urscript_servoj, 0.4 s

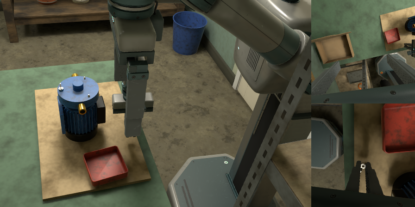R joints 94 4 -112 96 -88 68 3, 531 73 876, -1 0 -100, 100 -3 -1, 13. L joints 123 -8 83 58 -114 -115 -58, 621 453 1373, 0 0 -100, 0 -100 0, 128. Torso joints 730. Camera 698 886 1761, -21 -72 -66, -97 20 9
servoj([1.6373, 0.0727, -1.9546, 1.6768, -1.5410, 1.1887, 0.0453]) # right
rq_move(229) # right
servoj([2.1396, -0.1343, 1.4516, 1.0169, -1.9816, -2.0100, -1.0113]) # left
rq_move(0) # left
set_torso([0.730])

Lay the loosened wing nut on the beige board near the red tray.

servoj([1.5940, 0.0652, -1.9832, 1.6596, -1.5912, 1.1595, 0.0663]) # right
rq_move(255) # right
